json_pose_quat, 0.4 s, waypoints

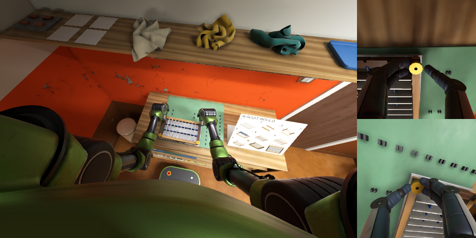R 560 -97 885, -8 -3 -100, -93 -35 9, 17, tips 0 -19 145, 12 15 146, -12 17 147. L 568 211 885, 0 0 -100, 99 -12 0, 31, tips 0 25 146, 12 -23 147, -12 -24 147. Base. Camera 97 11 1789, 45 8 -89, 18 -98 0
{"right": {"position": [0.560, -0.097, 0.885], "rotation": [0.037, 0.822, -0.568, -0.024], "gripper": 0.017, "thumb": [0.000, -0.019, 0.145], "index": [0.012, 0.015, 0.146], "middle": [-0.012, 0.017, 0.147]}, "left": {"position": [0.568, 0.211, 0.885], "rotation": [0.002, 0.747, 0.665, 0.000], "gripper": 0.031, "thumb": [0.000, 0.025, 0.146], "index": [0.012, -0.023, 0.147], "middle": [-0.012, -0.024, 0.147]}, "base": [0.000, 0.000, 0.000]}

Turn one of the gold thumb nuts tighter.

{"right": {"position": [0.559, -0.097, 0.887], "rotation": [0.038, 0.837, -0.546, -0.024], "gripper": 0.015, "middle": [-0.012, 0.018, 0.147]}, "left": {"position": [0.568, 0.210, 0.885], "rotation": [0.002, 0.764, 0.646, -0.001], "gripper": 0.021, "thumb": [0.000, 0.020, 0.146], "index": [0.012, -0.018, 0.147], "middle": [-0.012, -0.019, 0.147]}}
